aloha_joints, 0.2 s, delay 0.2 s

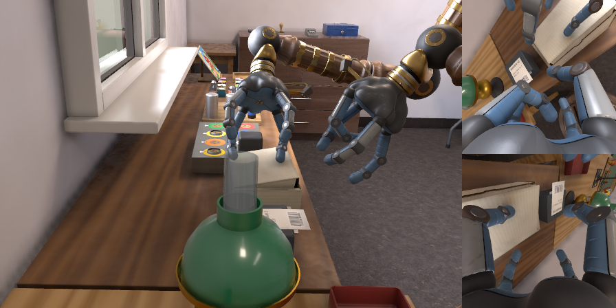R joints 36 19 -54 97 60 -96 -27, 578 19 157, -15 70 -70, 58 64 51, 132, tips 0 -76 179, 77 0 179, 0 76 179, -77 0 179. L joints -15 -23 -31 134 -47 -88 142, 420 62 179, 63 21 -75, 33 -94 2, 51, tips 0 35 178, -26 0 113, 0 -35 179, -87 0 179. Torso joints 450. Base. Camera 367 916 494, 27 -89 -37, -95 -30 2
[-0.266, -0.401, -0.536, 2.341, -0.813, -1.537, 2.475, 0.26, 0.000, 0.035, 0.178, -0.026, 0.000, 0.113, 0.000, -0.035, 0.179, -0.087, 0.000, 0.179, 0.627, 0.324, -0.934, 1.689, 1.054, -1.673, -0.479, 0.68, 0.000, -0.076, 0.179, 0.077, 0.000, 0.179, 0.000, 0.076, 0.179, -0.077, 0.000, 0.179, 0.450, 0.000, 0.000, 0.000]

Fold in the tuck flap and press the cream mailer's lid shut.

[-0.294, -0.429, -0.506, 2.384, -0.858, -1.535, 2.464, 0.26, 0.000, 0.035, 0.178, -0.025, 0.001, 0.114, 0.000, -0.035, 0.179, -0.087, 0.000, 0.178, 0.663, 0.299, -0.964, 1.670, 1.029, -1.645, -0.557, 0.69, 0.000, -0.078, 0.179, 0.077, 0.000, 0.179, 0.000, 0.077, 0.179, -0.078, -0.001, 0.179, 0.449, 0.000, 0.000, 0.000]
